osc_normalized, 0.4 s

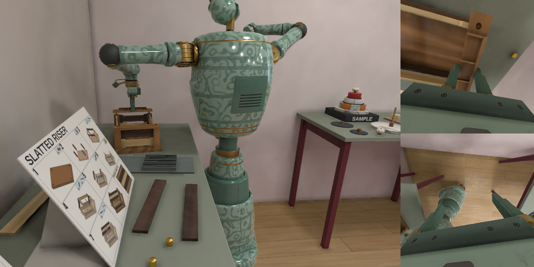R 361 -343 372, 0 -1 -100, -1 -100 1, 110. L 320 420 142, 0 0 -100, 99 -16 0, 34. Base. Camera -1150 740 485, 85 -43 -31, -44 -90 4

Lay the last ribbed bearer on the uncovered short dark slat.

[0.000, 0.000, 0.000, 0.000, 0.000, 0.000, -1.00, -0.002, 0.000, -0.070, 0.000, 0.000, 0.000, 1.00, 0.000, 0.000, 0.000]
